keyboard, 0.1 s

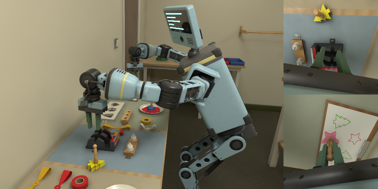R -42 446 1573, 1 100 0, -96 1 -27, 13. L -191 443 826, 1 100 0, -93 1 36, 30. Base. Camera 575, 1 34 94, 100 -2 0

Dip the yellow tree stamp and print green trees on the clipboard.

R> x13 B 3 9 1.1
